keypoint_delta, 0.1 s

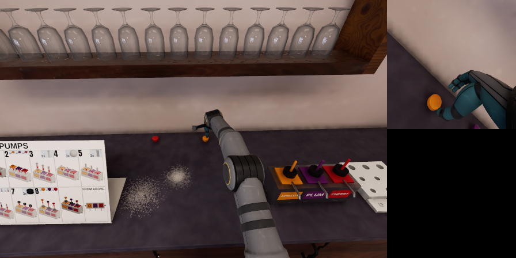R 70 596 716, 0 99 10, 1 -10 99, 48, tips 13 9 104, 18 69 105, 3 70 105. Base. Camera 662, 0 63 78, 100 0 0

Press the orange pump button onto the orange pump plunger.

R499503501500501495500500504t500500500i500500500m500500500
